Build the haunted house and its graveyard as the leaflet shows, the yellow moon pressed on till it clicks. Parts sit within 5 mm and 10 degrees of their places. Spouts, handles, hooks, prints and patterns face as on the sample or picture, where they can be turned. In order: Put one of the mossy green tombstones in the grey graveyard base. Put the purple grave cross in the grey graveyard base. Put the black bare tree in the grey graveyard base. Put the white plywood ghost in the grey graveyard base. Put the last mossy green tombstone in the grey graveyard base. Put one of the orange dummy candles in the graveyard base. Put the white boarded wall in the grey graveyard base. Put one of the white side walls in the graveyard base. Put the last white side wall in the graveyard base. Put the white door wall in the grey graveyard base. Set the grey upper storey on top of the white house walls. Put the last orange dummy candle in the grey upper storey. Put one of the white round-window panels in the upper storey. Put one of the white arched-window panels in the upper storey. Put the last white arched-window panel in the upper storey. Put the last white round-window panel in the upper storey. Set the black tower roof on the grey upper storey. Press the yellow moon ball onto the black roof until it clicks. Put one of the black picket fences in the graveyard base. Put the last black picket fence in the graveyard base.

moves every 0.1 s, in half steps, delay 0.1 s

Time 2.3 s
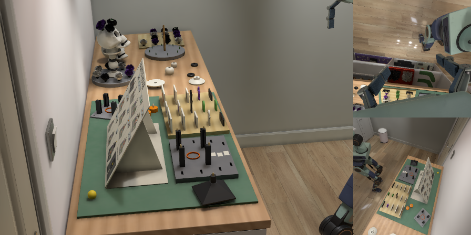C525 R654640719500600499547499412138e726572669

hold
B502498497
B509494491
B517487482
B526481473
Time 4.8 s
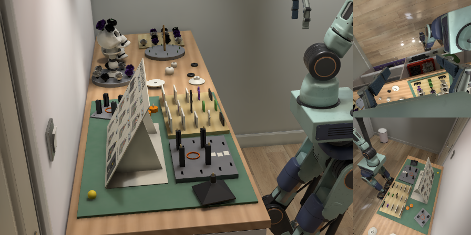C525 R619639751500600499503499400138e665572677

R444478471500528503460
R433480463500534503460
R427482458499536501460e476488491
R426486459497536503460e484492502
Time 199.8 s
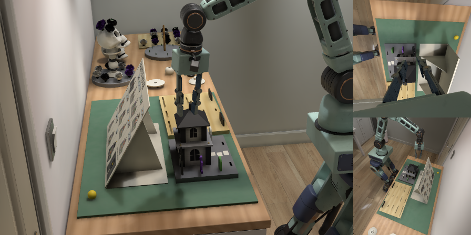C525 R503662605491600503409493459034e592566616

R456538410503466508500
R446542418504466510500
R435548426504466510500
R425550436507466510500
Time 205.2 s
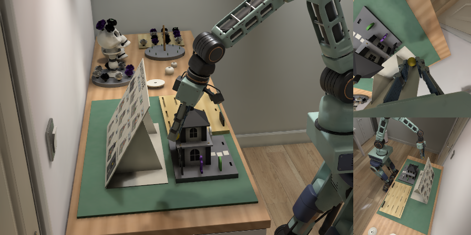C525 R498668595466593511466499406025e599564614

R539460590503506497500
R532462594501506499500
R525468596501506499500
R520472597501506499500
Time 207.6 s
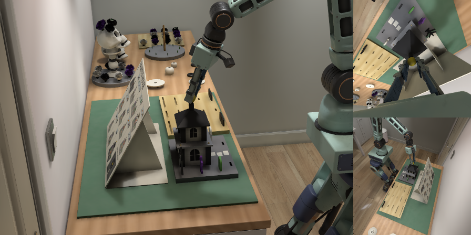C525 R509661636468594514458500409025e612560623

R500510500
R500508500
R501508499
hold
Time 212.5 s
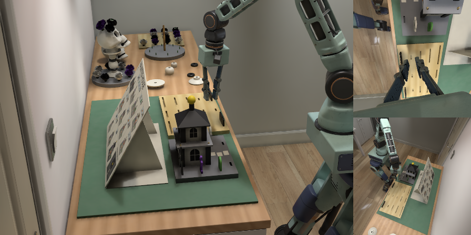C525 R531689693495600502404496474022e586570639

R549564539497526492500
R532550525499518496500
R517532511500510497500
R506516503500504497500
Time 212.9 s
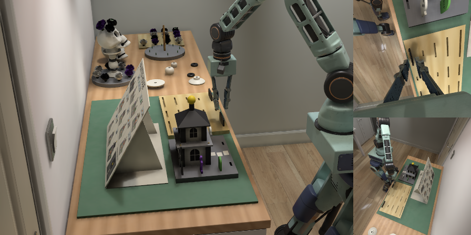C525 R539700699499600500401499488022e580574644

R500506500
hold
R500498500
hold
hold
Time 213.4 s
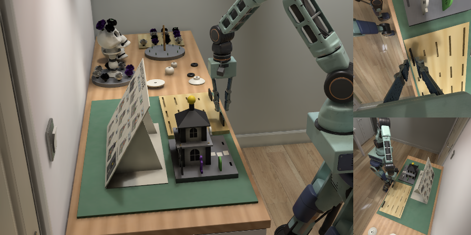C525 R539700699500600500401500489022e579575644

R499510499
R499522499
R500536497
R500544497
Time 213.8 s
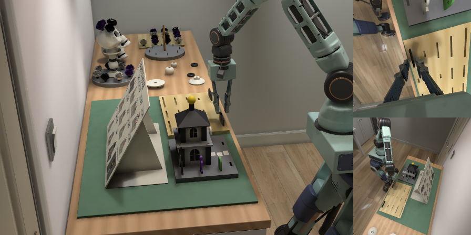C525 R539705699500600500401500489022e577576646

R501540499
R500528500501500501478
R500514500
R500506500
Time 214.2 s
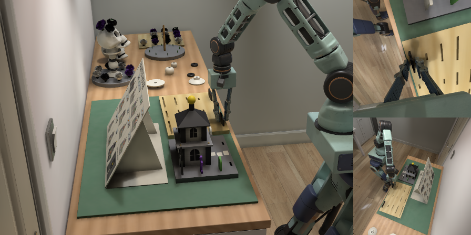C525 R539711699500600500401500489012e575579648

R500502500
hold
hold
hold
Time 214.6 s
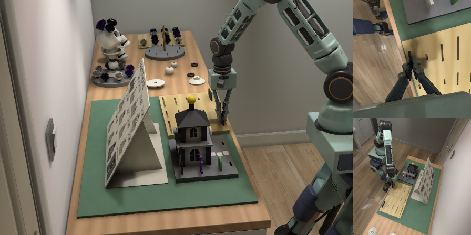C525 R539711699500600500401500489005e575579648

hold
R500488500
R501476499
R500462492
R500456480
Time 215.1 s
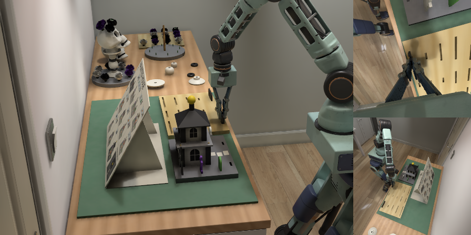C525 R539707698500600501401500489005e577576646

R500458453
R503466425499502499500
R501476407
R501484401
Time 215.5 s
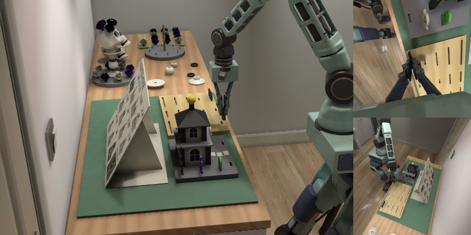C525 R539699681500600501401500489005e584570636

R501490398
R502494397
R502496397
R499500397497502500500
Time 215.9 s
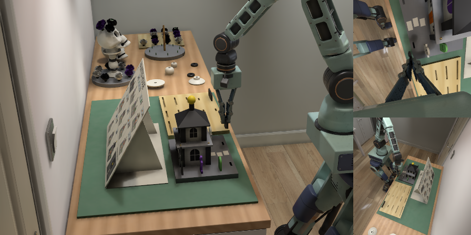C525 R539697659500600501401500490005e592566627

R501502395
R501506395
R501510398
R502516400
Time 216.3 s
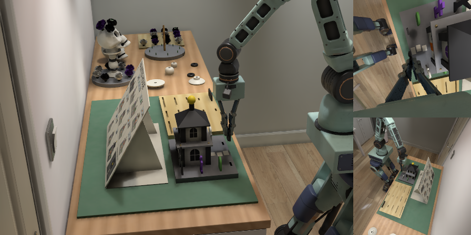C525 R539699639500600501400500490005e596564621

R501522407499502501500
R501526421
R502526449
R501524476
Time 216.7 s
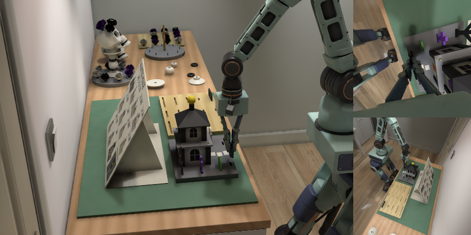C525 R540704622500600501400500491005e594565615

R498514493
hold
hold
hold
R500502500
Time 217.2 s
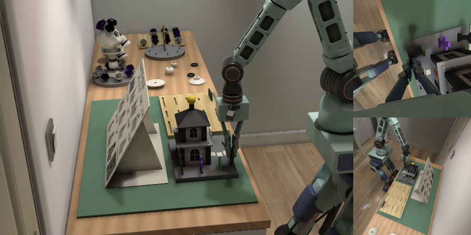C525 R540706621500600500400500491005e593566615

R499506499500500497500
R499508499
R499510501
R500512500
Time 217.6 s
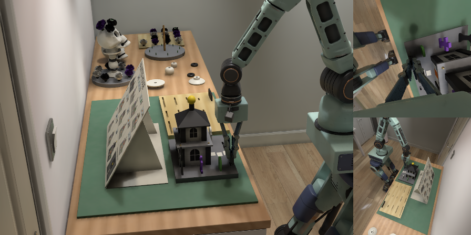C525 R539707621501600500400501491005e590566615

R500512500
R500510500
R500510500
R500512500
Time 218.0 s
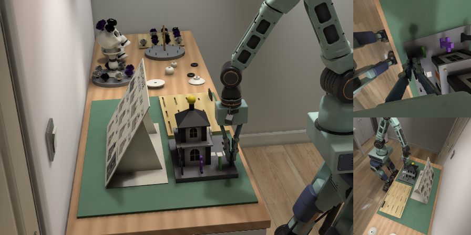C525 R539710621501600500400501491005e589567614

R500514500
R501512501
R501512501
R501516501
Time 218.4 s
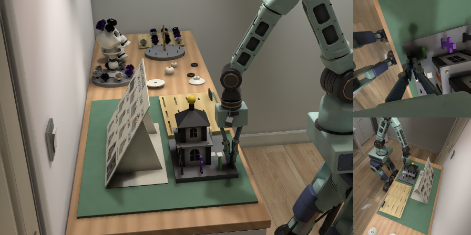C525 R539711621501600500400501491005e587568614

R501520501
R500500500
hold
hold
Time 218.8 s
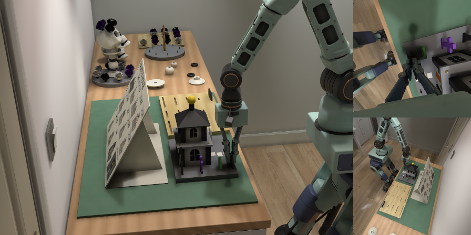C525 R539711621501600500400501491005e588568614

hold
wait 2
R501502501500500500512
hold
hold
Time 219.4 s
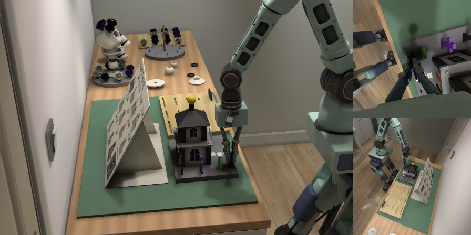C525 R539711621501600500400501491005e588568614

hold
hold
hold
hold
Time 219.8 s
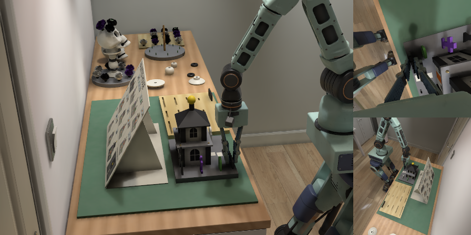C525 R540711621501600500400501491018e587568614

hold
R499494499
R499480499
R500468503
R502458507
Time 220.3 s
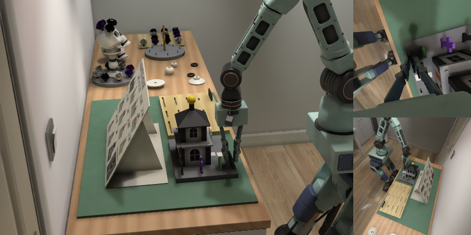C525 R539708621501600500400501491018e591566615

R498456523
R497462552
R495472581
R495478598
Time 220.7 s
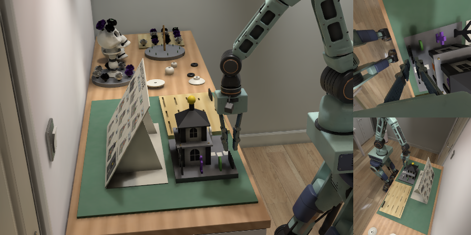C525 R539699632501600500400501491018e596564619

R494484602
R494488605
R494490605503500500504
R495490606
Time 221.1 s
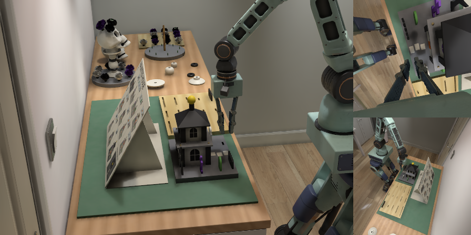C525 R538696652501600499400501491018e594565625

R496492605
R495494606
R494494605
R494496605
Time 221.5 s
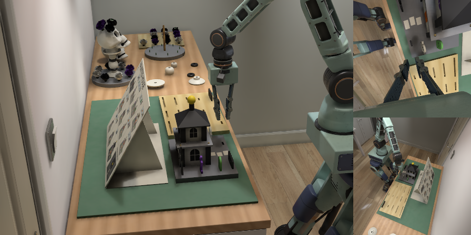C525 R537694678501600500400501491022e587568632

R494496605501498499500
R494498608
R494500608
R494500605501500501500
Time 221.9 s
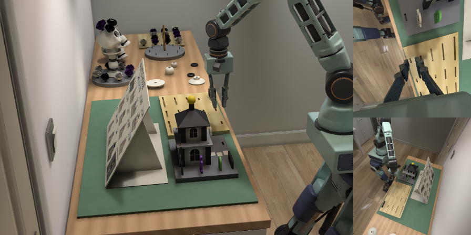C525 R536693701502600499400501490022e579574643

R495500603
R495502603
R494504605
R494504605501498501500
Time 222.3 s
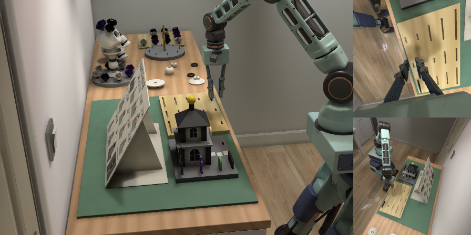C525 R535694721501600499401501490022e573583657

R494506608
R495510606
R494514602
R493518593
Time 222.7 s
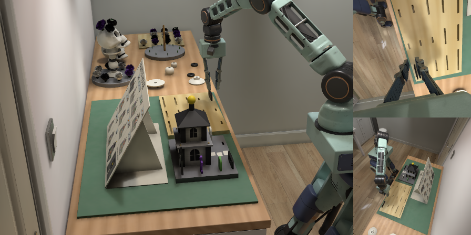C525 R534695744501600499401501489022e570597673

R494520575
R497522547
R498516523
hold
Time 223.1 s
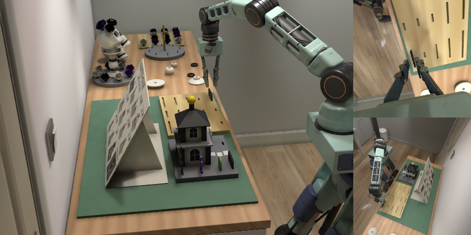C525 R533700757501600499401501489022e570608682

R499500501
hold
R500500500
R500504500
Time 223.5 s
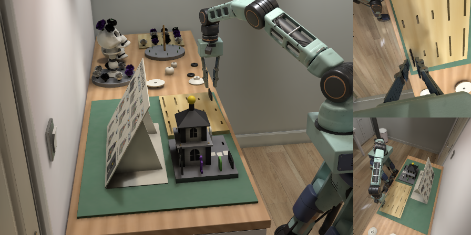C525 R533700758500600500401500489022e570608682

R500514500
R497528500
R497542500500498503500
R499546501
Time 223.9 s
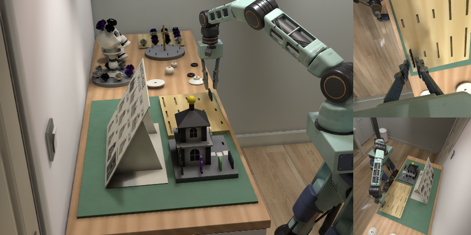C525 R532706758500600500401500489022e569610682

R500536500
R500522500500500500478
R500510500
R500504500
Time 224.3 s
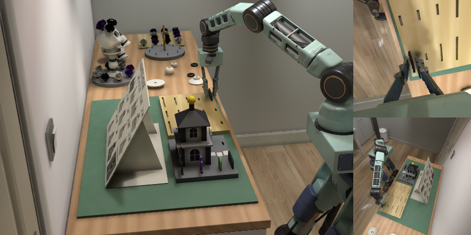C525 R532711758499600500401499488015e569612683

hold
hold
hold
hold
